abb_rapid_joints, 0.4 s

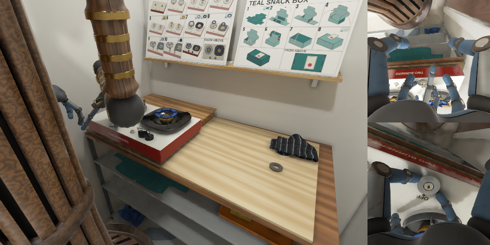R joints -56 -4 20 106 1 -102 -3, 434 -1 906, 0 0 -100, 78 63 0, 58, tips 0 -38 168, 145 0 159, 0 39 171, -142 0 161. L joints -2 -39 -13 140 -5 -94 -66, 268 140 983, 12 -8 -99, -22 97 -10, 120, tips 0 70 179, 69 0 179, 0 -69 179, -69 0 179. Torso joints 616. Base. Camera -374 -473 1362, 88 11 -47, 12 -99 -1
T_ROB_R: MoveAbsJ [-55.8,-3.9,20.3,105.5,1.3,-101.6,-3.2], vmax, fine, tool0;
T_ROB_R: g_MoveTo 57.8;
T_ROB_R: Set_thumb [0.0,-38.2,167.5];
T_ROB_R: Set_index [144.7,0.1,158.5];
T_ROB_R: Set_middle [0.2,39.2,170.6];
T_ROB_R: Set_ring [-141.8,-0.2,161.4];
T_ROB_L: MoveAbsJ [-2.1,-39.3,-12.7,140.0,-5.1,-93.6,-66.4], vmax, fine, tool0;
T_ROB_L: g_MoveTo 119.6;
T_ROB_L: Set_thumb [0.0,70.1,178.9];
T_ROB_L: Set_index [68.9,-0.4,178.8];
T_ROB_L: Set_middle [0.2,-69.1,179.1];
T_ROB_L: Set_ring [-69.3,-0.1,179.1];
Set_torso [615.9];
Set_base [0.0,0.0,0.0];

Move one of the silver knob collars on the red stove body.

T_ROB_R: MoveAbsJ [-55.5,-3.6,20.2,107.7,1.3,-104.1,-3.3], vmax, fine, tool0;
T_ROB_R: g_MoveTo 59.6;
T_ROB_R: Set_thumb [0.0,-39.3,169.9];
T_ROB_R: Set_index [145.8,0.2,157.7];
T_ROB_R: Set_middle [0.3,39.8,171.1];
T_ROB_R: Set_ring [-145.2,-0.2,157.9];
T_ROB_L: g_MoveTo 119.8;
T_ROB_L: Set_thumb [0.0,70.0,178.9];
T_ROB_L: Set_index [69.4,-0.4,178.8];
T_ROB_L: Set_middle [0.2,-69.5,179.2];
T_ROB_L: Set_ring [-69.7,-0.1,179.1];
Set_base [0.0,0.2,0.0];
